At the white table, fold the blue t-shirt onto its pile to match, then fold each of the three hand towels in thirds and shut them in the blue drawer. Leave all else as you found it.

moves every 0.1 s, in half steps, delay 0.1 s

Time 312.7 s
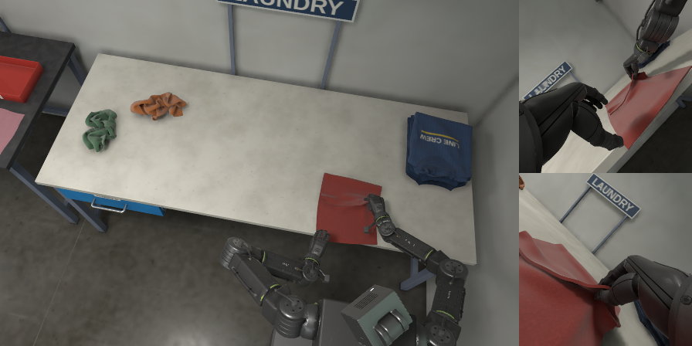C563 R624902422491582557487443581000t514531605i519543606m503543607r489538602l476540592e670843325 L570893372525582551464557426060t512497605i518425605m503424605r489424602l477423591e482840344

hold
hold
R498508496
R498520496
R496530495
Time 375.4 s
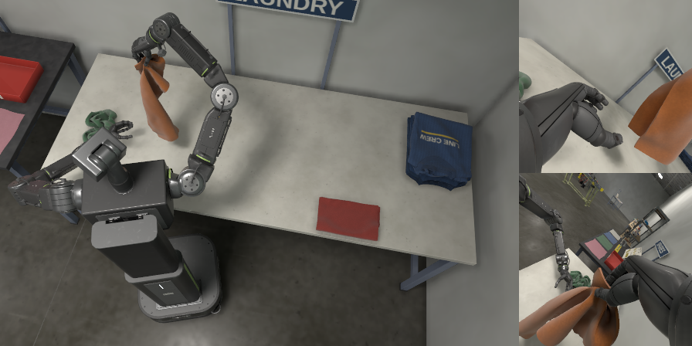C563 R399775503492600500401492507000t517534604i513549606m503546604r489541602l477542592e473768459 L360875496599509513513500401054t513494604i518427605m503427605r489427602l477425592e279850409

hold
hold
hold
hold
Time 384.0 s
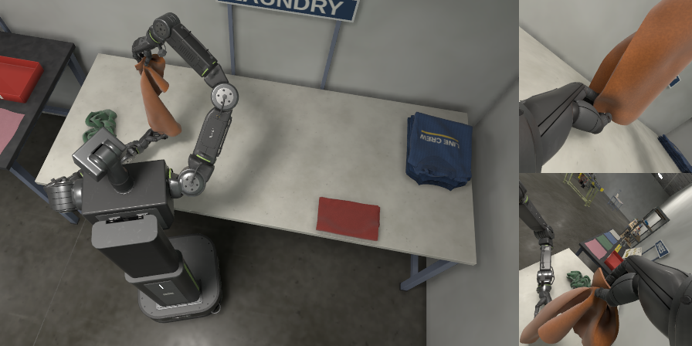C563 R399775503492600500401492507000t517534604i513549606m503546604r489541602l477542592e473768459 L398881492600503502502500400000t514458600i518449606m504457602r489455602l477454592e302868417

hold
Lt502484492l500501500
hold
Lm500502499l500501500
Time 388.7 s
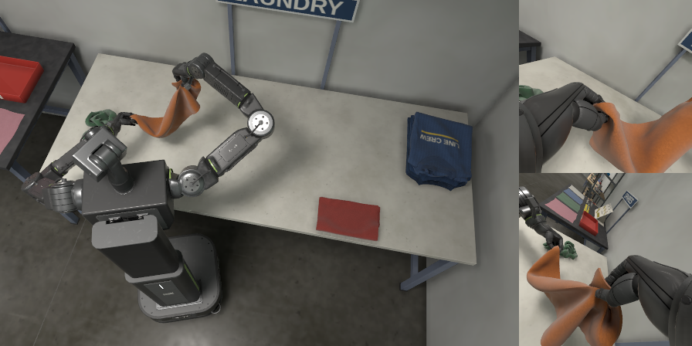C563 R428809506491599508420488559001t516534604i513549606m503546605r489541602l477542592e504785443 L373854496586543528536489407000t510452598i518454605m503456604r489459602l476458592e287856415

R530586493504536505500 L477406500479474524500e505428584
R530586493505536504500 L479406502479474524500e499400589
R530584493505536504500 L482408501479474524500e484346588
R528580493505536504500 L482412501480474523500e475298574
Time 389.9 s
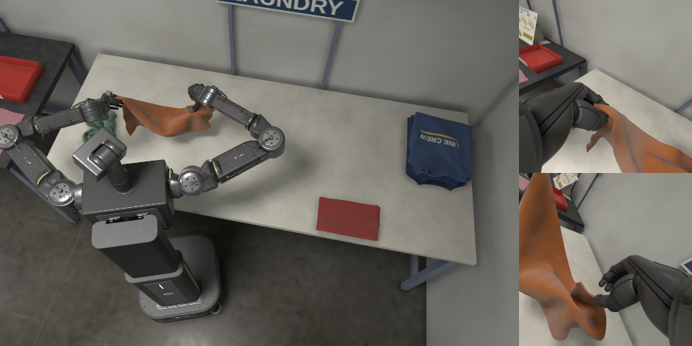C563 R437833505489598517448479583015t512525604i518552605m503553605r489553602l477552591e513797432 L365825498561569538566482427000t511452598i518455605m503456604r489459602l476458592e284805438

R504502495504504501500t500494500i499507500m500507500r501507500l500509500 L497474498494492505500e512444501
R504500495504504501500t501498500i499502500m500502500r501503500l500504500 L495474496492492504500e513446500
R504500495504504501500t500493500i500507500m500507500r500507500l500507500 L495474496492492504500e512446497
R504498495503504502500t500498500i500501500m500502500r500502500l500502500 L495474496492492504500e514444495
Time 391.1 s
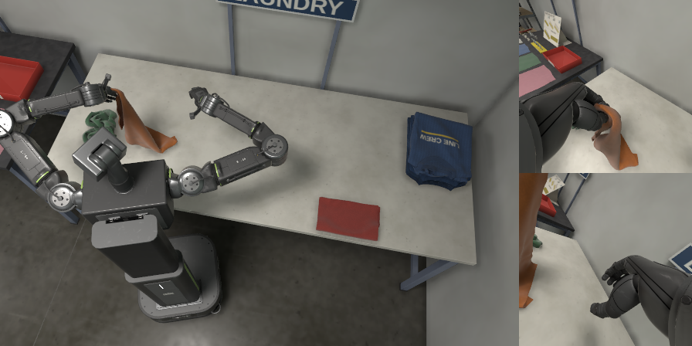C563 R438834502479595525457468584044t512511604i518567605m503568605r490568602l476570592e516802427 L363811498550579535578477442000t511452598i518455605m503456604r489459602l476458592e291777435

R481510451509498544500i500502500m500502500 L489414494470472503500e572384454
R479510452508498546500t500498500r500501500l501501500 L488414496470472503500e583388449
R477510453508498546500r500501500 L487414498470472503500t505488493e595392443
R477512453508500546500i500501500m500501500r500501500l500501500 L487414498471474506500e611398441
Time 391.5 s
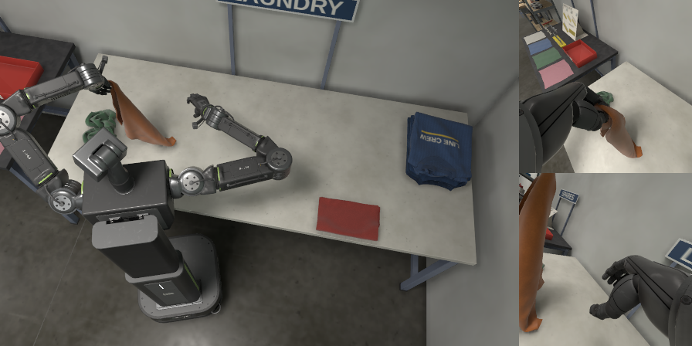C563 R434835495457585529466455582048t512509604i518570605m503570605r490570602l477572592e519809417 L361798497544585528586470459000t510452598i518456604m503456604r489459602l476458592e301758428

R477512453508500546500r500501500 L487414498471472506500e635402436
R479512454507498545500e503530455 L488416496472474504500e661414435
R484508465505496534500e502520471 L492432497482480501500e634440448
L495456496e587470467
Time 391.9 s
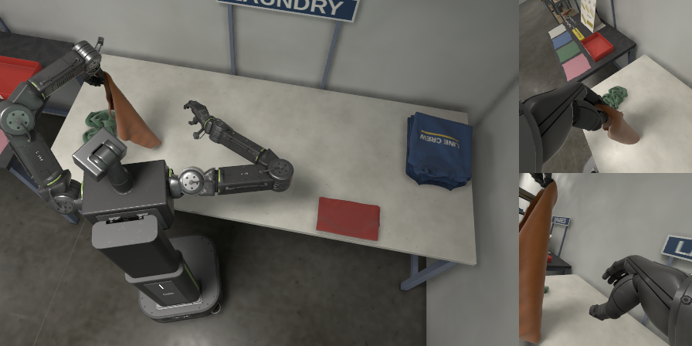C563 R430837488436569533480444580050t512508604i518570605m503570605r490571602l477573592e521816408 L359785497538591519592466478000t510452598i518456604m503456604r489459602l476458592e327740416

Le538490489
hold
hold
hold
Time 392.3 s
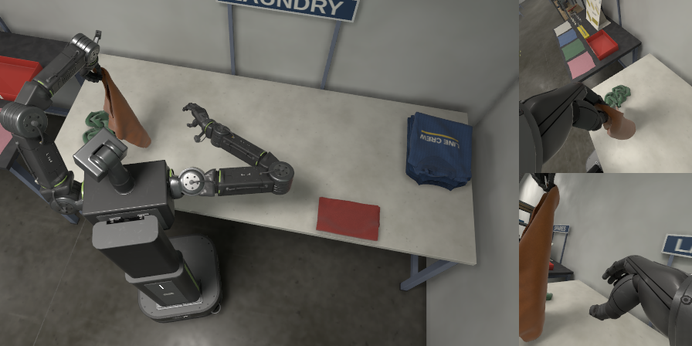C563 R429837487433567532481443580050t512508604i518570605m503570605r490571602l477573592e521817407 L359782497538591518592466480000t510452598i518456604m503456604r489459602l476458592e332738415

hold
hold
hold
hold
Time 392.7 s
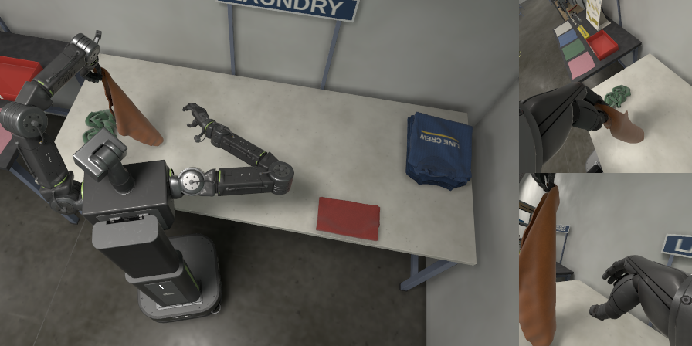C563 R430837487433567532481443580050t512508604i518570605m503570605r490571602l477573592e521817407 L359782497538591519592466480000t510452598i518456604m503456604r489459602l476458592e332738414

R497500498
hold
hold
hold
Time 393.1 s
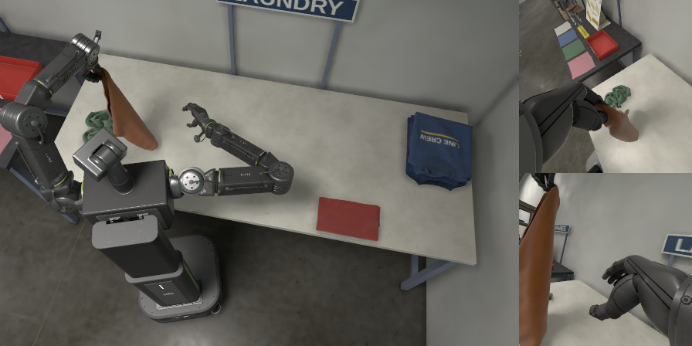C563 R429838487433567532481443580050t512508604i518570605m503570605r490571602l477573592e521817407 L359782497538591519592466480000t510452598i518456604m503456604r489459602l476458592e332738414

hold
hold
hold
hold
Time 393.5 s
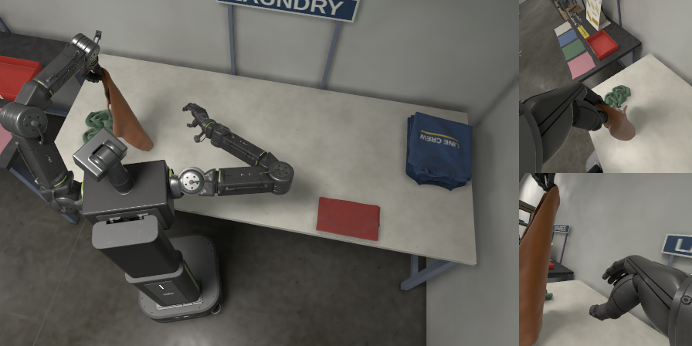C563 R429838487433567532481443580050t512508604i518570605m503570605r490571602l477573592e521817407 L359782497538591519592466480000t510452598i518456604m503456604r489459602l476458592e332738414

hold
hold
hold
hold
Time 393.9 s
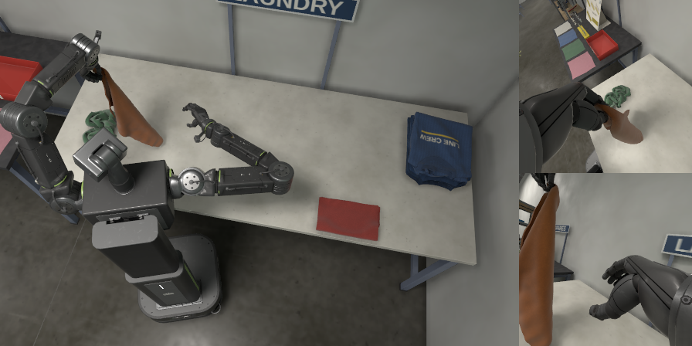C563 R429838487433567532481443580050t512508604i518570605m503570605r490571602l477573592e521817407 L359782497538591519592466480000t510452598i518456604m503456604r489459602l476458592e332738414

hold
hold
hold
hold
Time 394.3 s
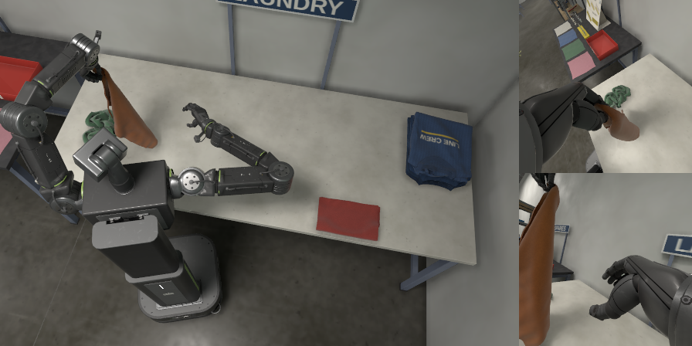C563 R429838487433567532481443580050t512508604i518570605m503570605r490571602l477573592e521817407 L359782497538591519592466480000t510452598i518456604m503456604r489459602l476458592e332738414

hold
hold
hold
hold
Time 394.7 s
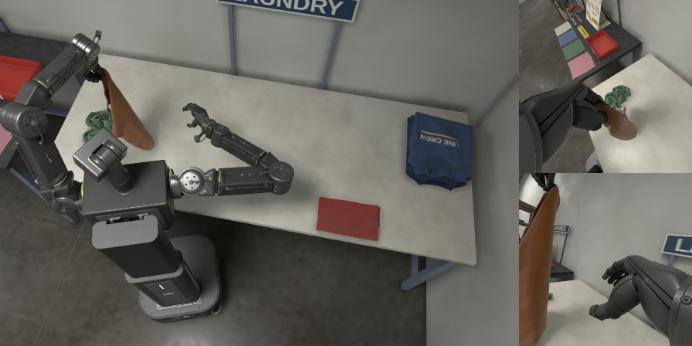C563 R429838487433567532481443580050t512508604i518570605m503570605r490571602l477573592e521817407 L359782497538591519592466480000t510452598i518456604m503456604r489459602l476458592e332738414

hold
hold
hold
hold
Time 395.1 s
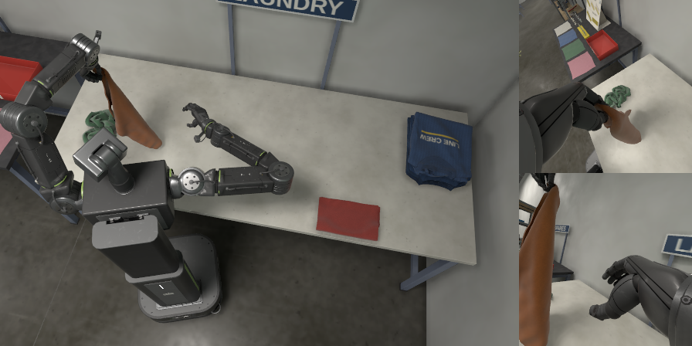C563 R429838487433567532481443580050t512508604i518570605m503570605r490571602l477573592e521817407 L359782497538591519592466480000t510452598i518456604m503456604r489459602l476458592e332738414

hold
hold
hold
hold
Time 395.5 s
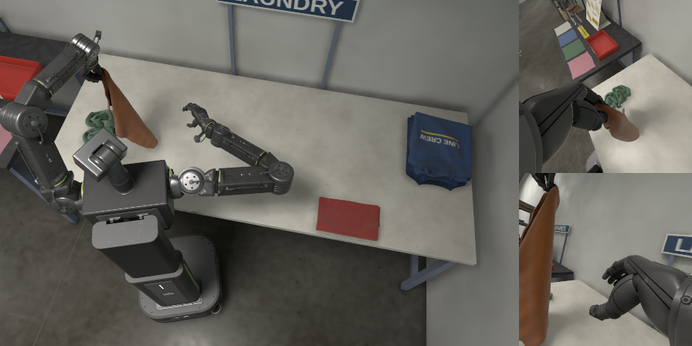C563 R429838487433567532481443580050t512508604i518570605m503570605r490571602l477573592e521817407 L359782497538591519592466480000t510452598i518456604m503456604r489459602l476458592e332738414

hold
hold
hold
hold
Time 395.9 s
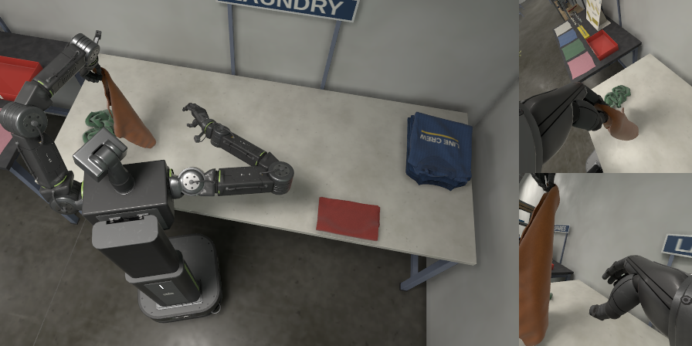C563 R429838487433567532481443580050t512508604i518570605m503570605r490571602l477573592e521817407 L359782497538591519592466480000t510452598i518456604m503456604r489459602l476458592e332738414

hold
hold
hold
hold
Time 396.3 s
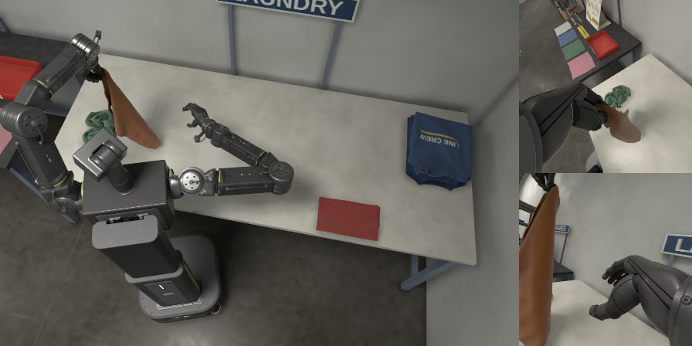C563 R429838487433567532481443580050t512508604i518570605m503570605r490571602l477573592e521817407 L359782497538591519592466480000t510452598i518456604m503456604r489459602l476458592e332738414

hold
hold
hold
hold
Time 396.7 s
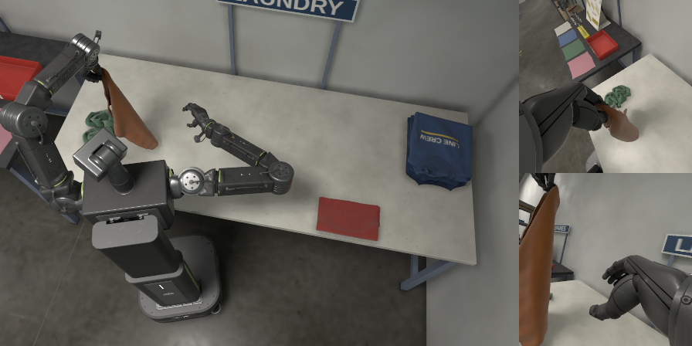C563 R429838487433567532481443580050t512508604i518570605m503570605r490571602l477573592e521817407 L359782497538591519592466480000t510452598i518456604m503456604r489459602l476458592e332738414

R497498498496500505500 L497498498500512503500e485504506
R494500498492500507500 L498498499501526506500
R493500500490500510500 L498498499502538507500e455512514
R492500501489500512500 L497498500502544507500
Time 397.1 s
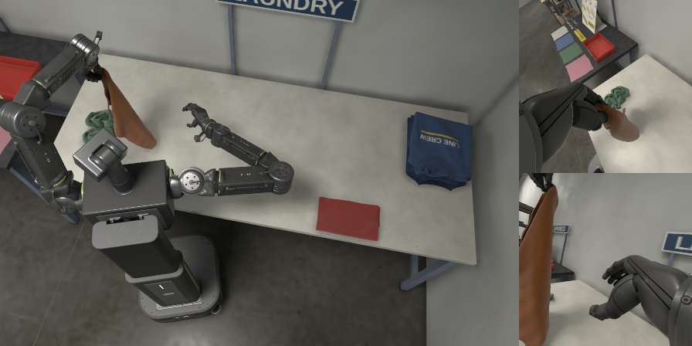C563 R429838487432566531482444581050t512508604i518570605m503570605r490571602l477573592e521817407 L359782497537591516591468473000t510452598i518456604m503456604r489459602l476458592e330739415

R492502504488500513500 L496496499504544508500
R492502504488500513500e500488517 L497496498504546508500
R492502504488500513500 L500496497503546510500
R493502502489498512500 L501496498503546510500
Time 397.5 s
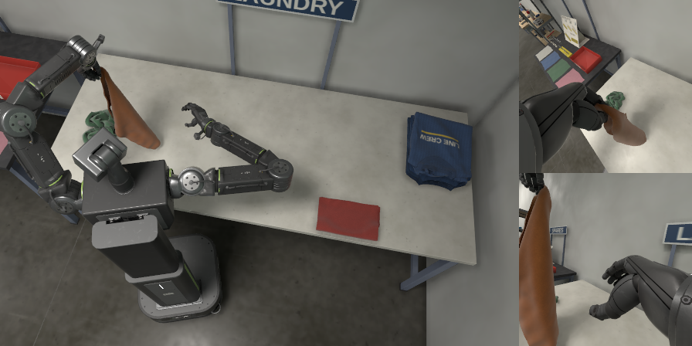C563 R428838488427563526486449585050t512508604i518570605m503570605r490571602l477573592e520816409 L359782497536593508583472451000t510452598i518456605m503456604r489459602l476458592e323740416

R492502504489498512500 L498496499503544510500
R492502504489498512500 L498496499502544507500
R492502504489500512500 L498496499502546507500
R493502502488500513500 L498496499502546507500
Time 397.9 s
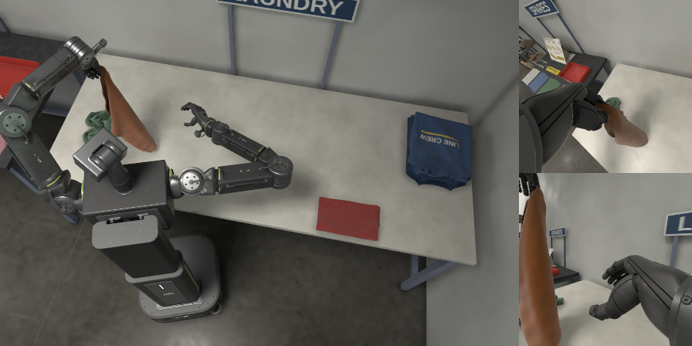C563 R427839489423560521488454588050t512508604i518570605m503570605r490571602l477573592e520815412 L359782497532595501570477432000t510452598i518455605m503456604r489459602l476458592e319742416

R493502502488500513500 L498496499504546508500
R493502502486500512500 L500496497504544508500
R492504504487500510500 L498496499504544508500
R492502504489498512500 L500498497504544508500
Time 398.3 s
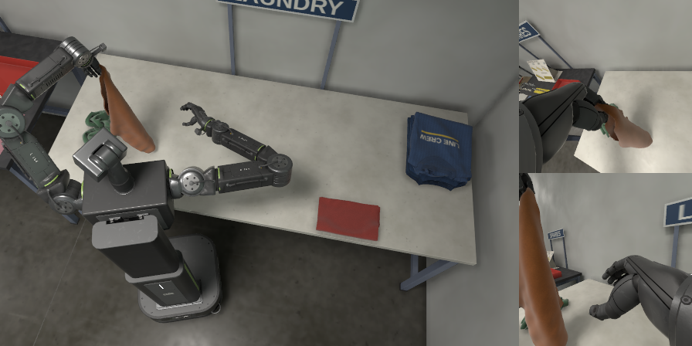C563 R426839489419556517491459591050t512508604i518570605m503570605r490571602l477573592e520814413 L359781497527596495551481416000t510452599i518455605m503456604r489459602l476458592e315744417

R492502504489498512500 L498498499504546508500
R492502504488498513500 L500498497503546510500e481512508
R493502502488500513500 L500496497503546510500
R493502502488500513500 L500496497504544508500
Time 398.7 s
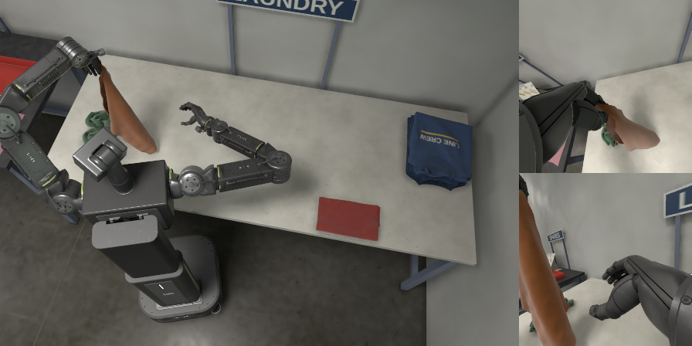C563 R424840490415551513493465593050t512508604i518570605m503570605r490571602l477573592e520813416 L359781497521597491530485406000t511453599i518455605m503456604r489459602l476458592e311747419

R493502502489500512500 L501496496504544505500
R493500502490502513500 L501498496505546504500
R494500501493502510500 L502496497506546502500e477518510
R496498499 L502498497506544502500
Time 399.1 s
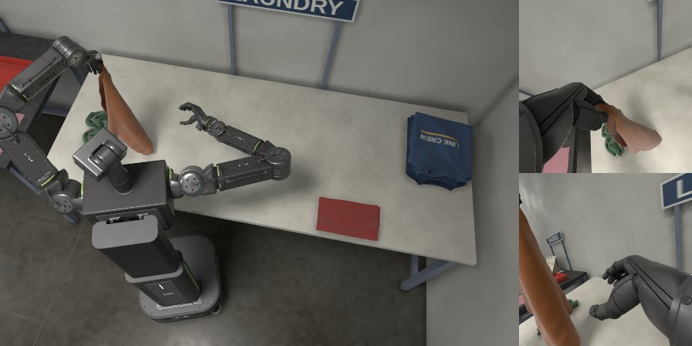C563 R423840491412546510496471595050t512508604i518570605m503570605r490571602l477573592e519811419 L359781497514598488506487401000t511453599i518454605m503456604r489459602l476458592e307749420

L501496496504532501500e489506502
R498498496499500502500 L501498496503518500500
Re500506500 Lt505487492
hold
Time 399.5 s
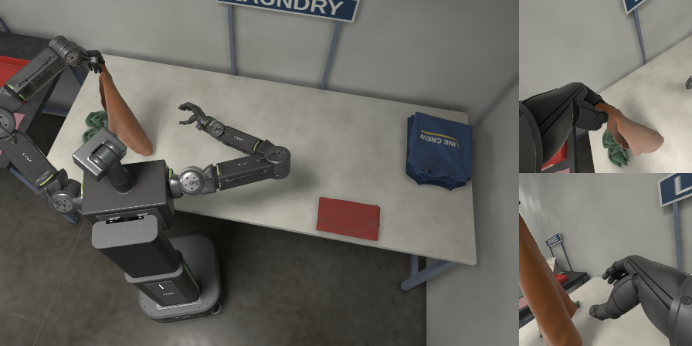C563 R423840491411544510497472596050t512508604i518570605m503570605r490571602l477573592e519810419 L360781497512599488489490401000t511453599i518454605m503456604r489459602l476458592e305750421

hold
R498496499
hold
hold
hold
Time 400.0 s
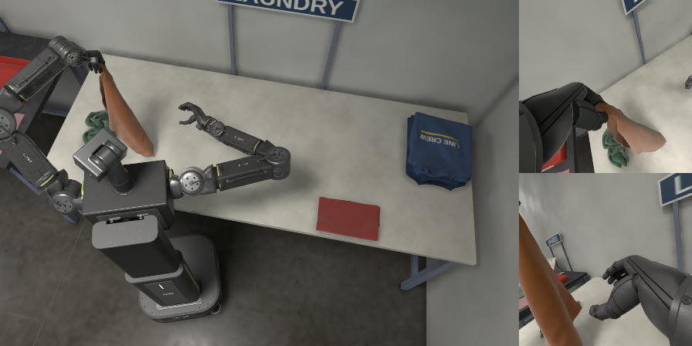C563 R423840491411544510496472596050t512508604i518570605m503570605r490571602l477573592e519811419 L360781497512599488489490401000t511453599i518454605m503456604r489459602l476458592e305751421

hold
Re499496502
Re499496502
Re499496502
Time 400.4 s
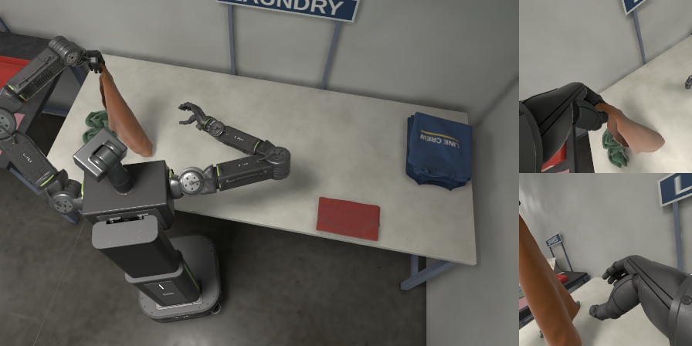C563 R423840491411544510497472596050t512508604i518570605m503570605r490571602l477573592e519811419 L360781497512599488489490401000t511453599i518454605m503456604r489459602l476458592e305751421

Re499498502
Re499498502
Re500500503
Re500500503
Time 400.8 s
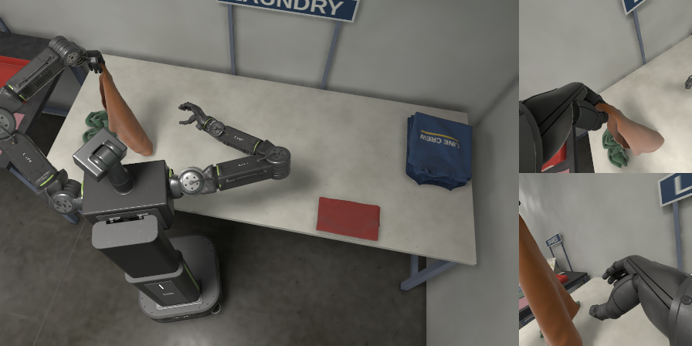C563 R423840491411544510497472596050t512508604i518570605m503570605r490571602l477573592e519811419 L360781497512599488489490401000t511453599i518454605m503456604r489459602l476458592e305751421

Re499500502
Re499498502
Re499498502
Re501542486
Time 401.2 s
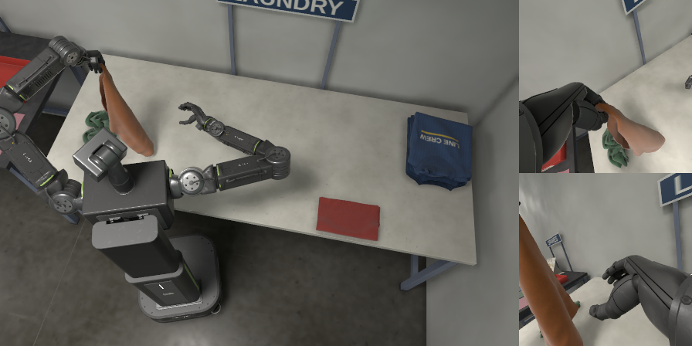C563 R423840491411544510497472596050t512508604i518570605m503570605r490571602l477573592e519811419 L360781497512599488489490401000t511453599i518454605m503456604r489459602l476458592e305751421

R498498499499502504500 L498498496502506501500
R494500501493504512500 L500498497504520501500
R492500504488504519500e497510510 L502498497506534502500e486518512
R490502503489504522500e494590485 L502498497506542502500e490512510
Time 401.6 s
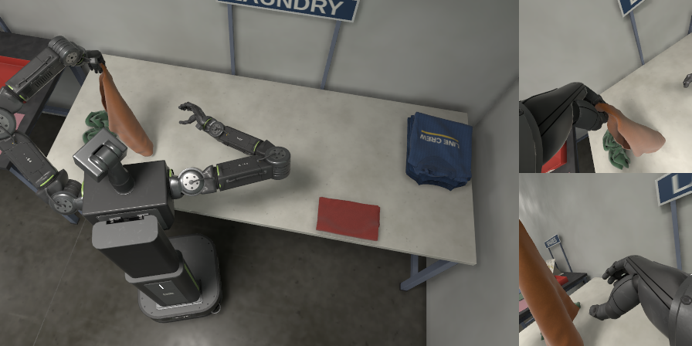C563 R423840492410542510499474597050t512508604i518570605m503570605r490571602l477573592e519811419 L360781497511599489484491402000t511453599i518454605m503456604r489459602l476458592e305751421

R492502504489502522500e492590484 L502496497507546500500e477510518
R495510504488504523500 L502498494507546500500
R502512507486510529500 L502498494507546500500
R514514511483514532500 L502496497507546500500
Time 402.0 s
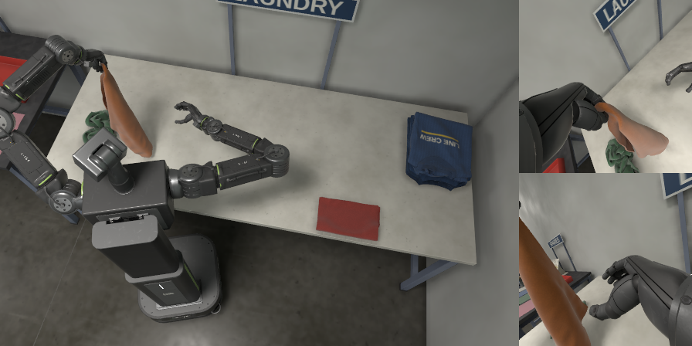C563 R418839491408540505495477597050t512508604i518570605m503570605r490571602l477573592e518813422 L361780497507599490460494408000t511453599i518454605m503456604r489459602l476458592e302754423

R528512513482518534500 L505496496506546502500
R535510514482520534500 L505496496506546502500
R533508512484518528500 L505498494507546500500
R518504509488514523500 L504498495507546500500
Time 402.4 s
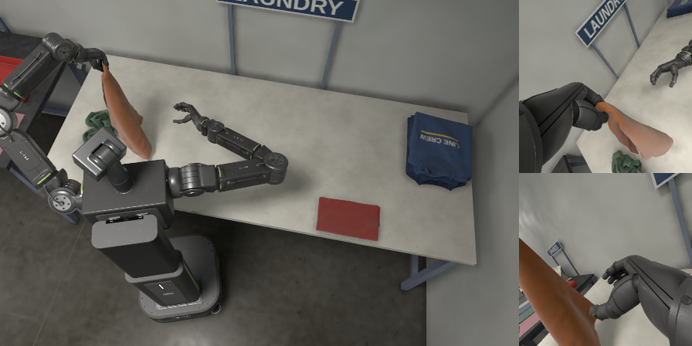C563 R418840493404527507503485599050t512508604i518570605m503570605r490571602l477573592e517825420 L361780497504600492439496421000t511453599i518453605m503457604r489459602l476458592e300758427

R501502506490508517500 L502498494507546500500e502520521
R493502502491506516500 L502498497507546500500
R493502502491504516500 L504498495506546502500
R494500501491504516500 L504496495506546502500
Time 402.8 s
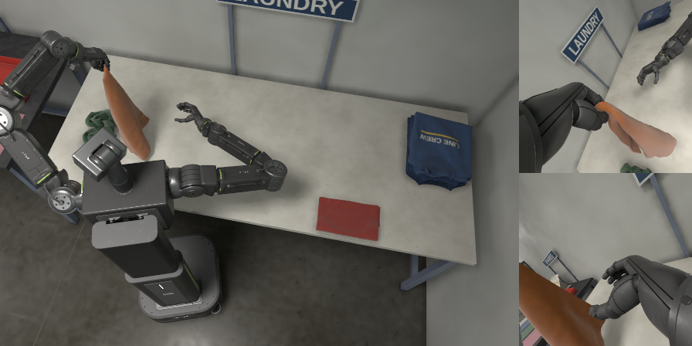C563 R419840494402517510509492599050t512508604i518570605m503570605r490571602l477573592e516832417 L362780496502600496421499439000t511453599i518453606m503457604r489459602l476458592e299762430

R494500501491502516500 L504496495506546502500
R493500502491502516500 L504498495507546500500
R493500502493502512500 L502498497506540499500
R494500501494502508500
